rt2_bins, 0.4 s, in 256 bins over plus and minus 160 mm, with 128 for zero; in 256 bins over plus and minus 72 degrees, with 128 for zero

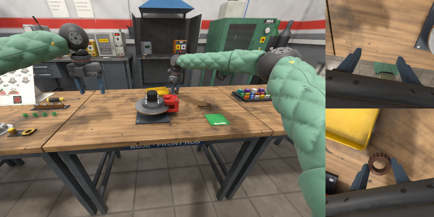R 966 -186 51, -1 0 -100, 68 -73 0, 49. L 683 259 191, 0 0 -100, -6 -100 0, 80. Base. Head -6 31. Camera 153 -8 409, 85 -9 -53, -10 -99 0

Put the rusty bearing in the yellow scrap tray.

0 142 169 154 128 127 104 164 128 128 128 128 128 128 69 128 128 128 128 128
